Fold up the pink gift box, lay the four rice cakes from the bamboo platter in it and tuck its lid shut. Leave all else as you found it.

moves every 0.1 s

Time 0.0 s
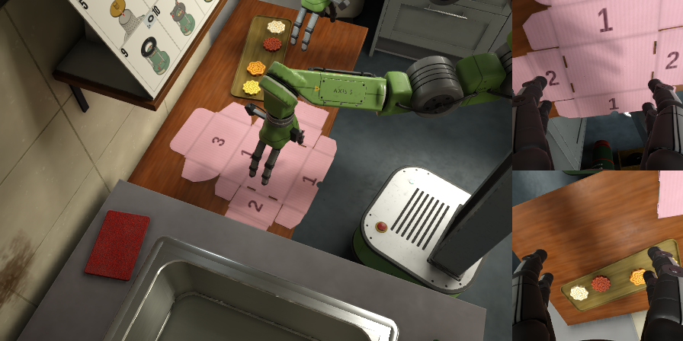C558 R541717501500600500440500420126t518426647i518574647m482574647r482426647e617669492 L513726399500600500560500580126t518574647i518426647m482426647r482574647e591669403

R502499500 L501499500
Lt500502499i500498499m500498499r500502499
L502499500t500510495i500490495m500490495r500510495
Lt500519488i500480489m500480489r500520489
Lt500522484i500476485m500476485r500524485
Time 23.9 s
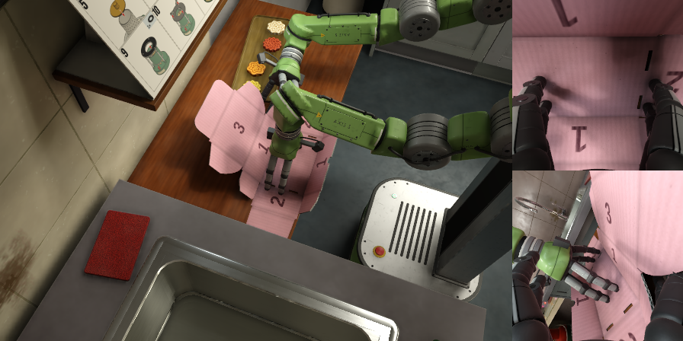C558 R513728435471528409455580539126t518415640i518585640m482589638r482415640e604689482 L519747406499600500465500406126t519575647i518425647m482426647r482575647e593696388

R527498487509479526500t500484488i500520487m500530474r500481488
R528502490507479525500t500488491i500516489m500524477r500486491
R530506492505478524500t500493494i500511492m500515483
R530509494503477525500i500507494r500498498
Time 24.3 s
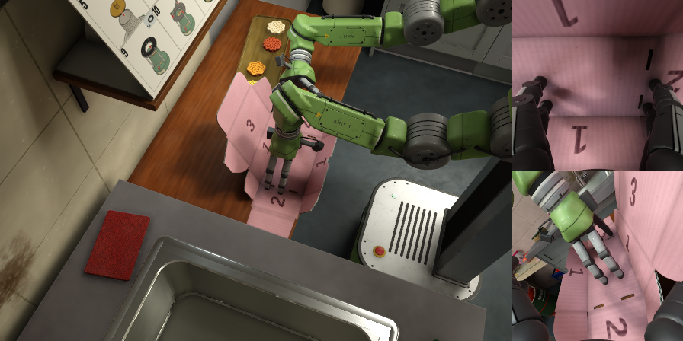C558 R525730432487530405420554528126t518400629i518604627m482612619r482399630e607692481 L519747406499600500465500406126t519575647i518426647m482427647r482575646e593696388

R528513496502477526500m500505493
R525518500502478526500m500503495 Lt499495501
R523524502502480526500i500502498m500501498 Lr500494501
R517524500501488522500i500501499m500499500 Lt499495501
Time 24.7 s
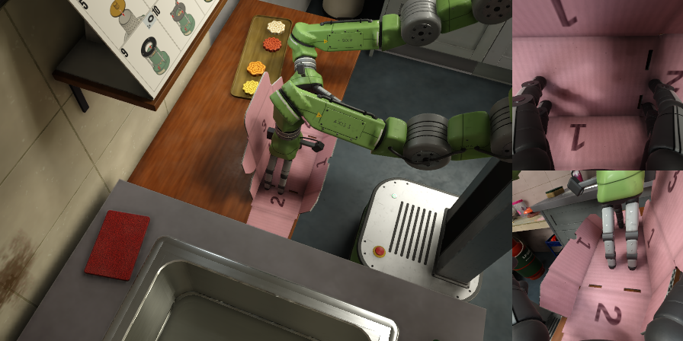C558 R536738433502530405402519504126t518400628i518604627m482611620r482399630e606693481 L519747406499600500465500406126t518574646i518425646m482426647r482574646e594696388

R508518496501499516500m500497501
R502514492502507512500i500500499m500497501 Lt499495502
R498512490502512509500i500499500m500497500 Li500505502m500501500r500496502
R496511490501513508500m500499498
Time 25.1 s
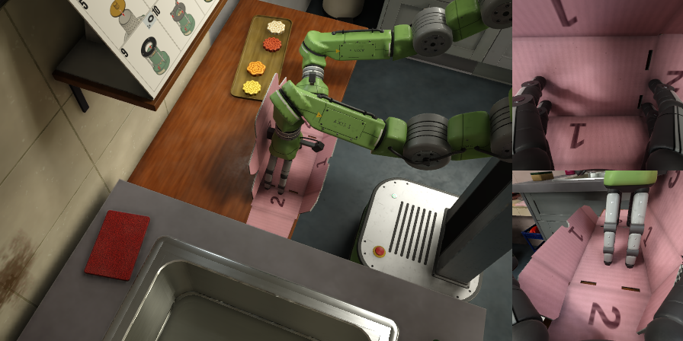C558 R535743430486532406401501515126t518400628i518600630m482605627r482399630e615700479 L519747406499600500465500406126t518574646i518425646m482426646r482574646e593696388

R495509491500512507500i500502498m500497500
R496508493500509504500m500498501
Rm500499500
Rt498502501i500503497m500501498 Lr500496502
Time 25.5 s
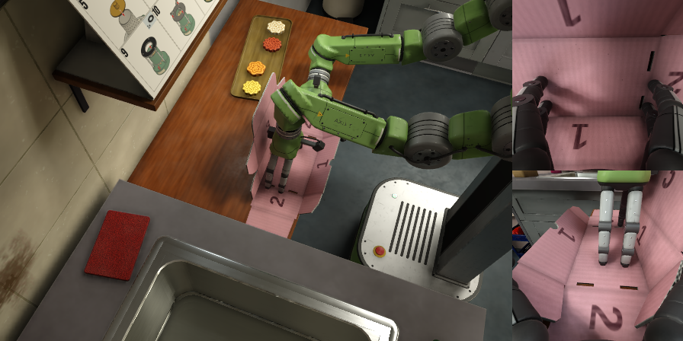C558 R535744429477531408403498523126t520398627i518600630m482598633r482399630e622704478 L519747406499600500464500407126t517574646i518427647m482427647r482573647e593696388

R496506494t498503502m500502497
Ri500504497m500503496
Lm500499500
Lt501495502
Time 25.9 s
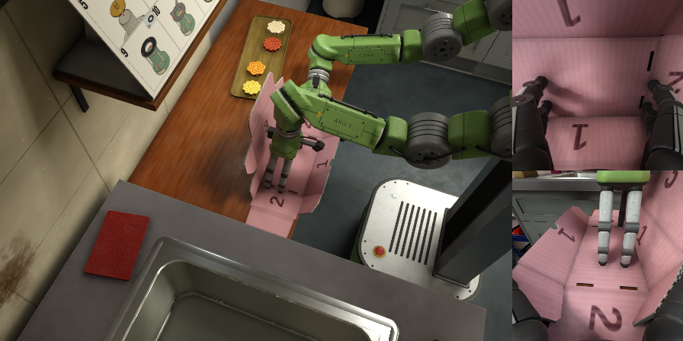C558 R534744429477531408403499523126t519399627i518603628m482597634r482399630e621704478 L519747406499600500464500407126t517574647i518427647m482426647r482573647e593696388

Li500502501
Rt498503503
Rt498505504m500502497r500503502 Lr500497501
R498502496495503501500t499510509i500499501m500496501r500510506 Lt501496502
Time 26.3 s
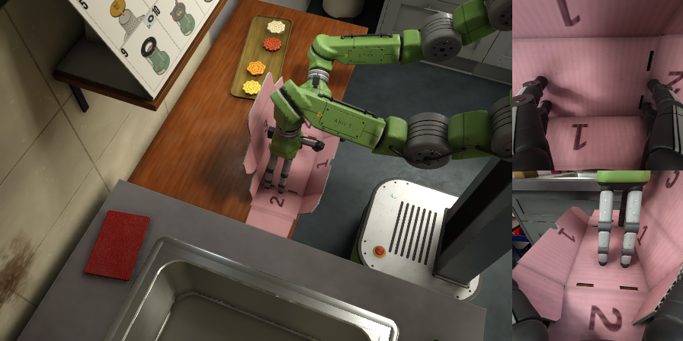C558 R534744429478531408403499523126t519399627i518604627m482596635r482401631e621703478 L519747406499600500464500407126t518573647i518427647m482426647r482573647e593696388

R498497497490505498500t499513511m500492503r500513508 Lm500499500
R497494499490505497500t500512510r500512508 Lr500498501
R498495500492504497500t500502501m500496501r500511507 Lt501497501
R498495501494503498500m500493504r500499499 Li500503501
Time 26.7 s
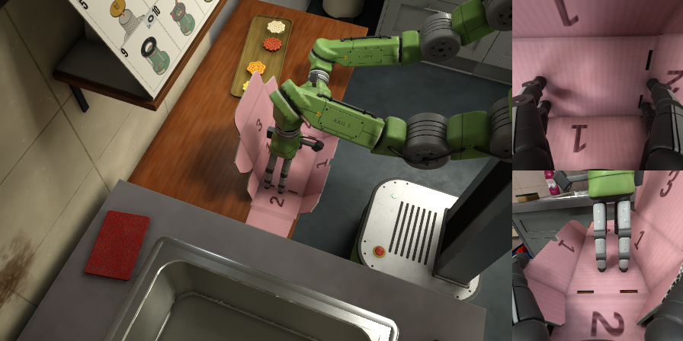C558 R533742429474520405404508528126t518407634i518604627m482588638r482415640e622704478 L519747406500600499464499407126t519572647i518425646m482425646r482573647e593696389

R498496502497502499500m500488508
R496497502499502499500m500491506 Lt500498500m500501500r500499500
R496497502500501498500t500506504i500492507m500493503r500511506
R497498501500501498500 Lt500499500r500500501
